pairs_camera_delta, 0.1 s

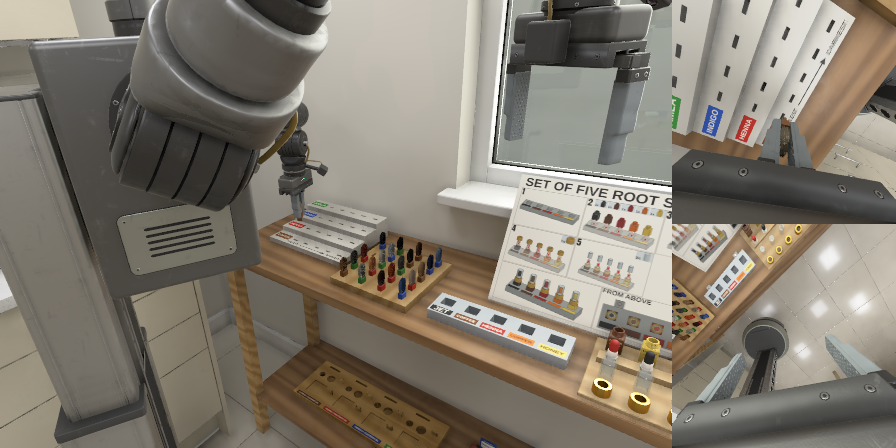R 232 -89 438, 6 91 41, 38 36 -85, 110. L -109 -34 1242, 6 91 41, -46 39 -80, 11. Base. Camera 584, -6 -91 -41

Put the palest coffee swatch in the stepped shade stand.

R: position x=+0 y=+1 z=+0 | L: position x=-17 y=+3 z=+11 rotation rx=+1.1 ry=+9.9 rz=+4.7 grip=-11 | base forward=+0 left=+0 turn_left=+0.0
